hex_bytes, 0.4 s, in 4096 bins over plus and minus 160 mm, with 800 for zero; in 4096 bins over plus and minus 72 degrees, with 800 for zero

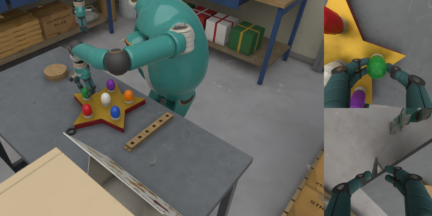R -448 806 1607, 0 100 -1, 27 -1 -96, 30, tips 0 -24 145, 12 23 146, -12 23 147. L -352 879 1116, 0 100 0, -82 0 58, 32, tips 0 24 144, 12 -26 146, -12 -25 146. Base. Camera 948, 1 66 75, 100 -1 0

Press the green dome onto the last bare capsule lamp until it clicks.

800800800800800800C2A8008008008008008008008008008017FF778800800800BD580096A8958006C28618006C8863800800800
